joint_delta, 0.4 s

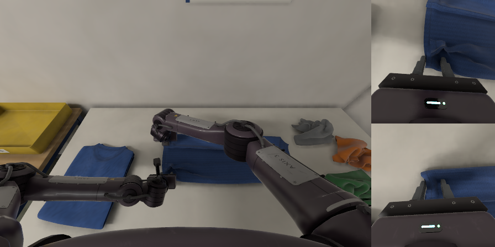R joints 67 -10 -95 48 -60 -38 140, 571 94 818, 43 -5 -90, 0 -100 6, 39. L joints 48 47 -105 122 -4 -71 106, 371 91 818, 57 -4 -82, 0 -100 5, 39. Torso joints 774. Base. Head 0 50. Camera 131 1 1481, 64 0 -77, 0 -100 0

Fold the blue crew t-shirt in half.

R499515501513499502499482 L495485504491500493499482 B500500500
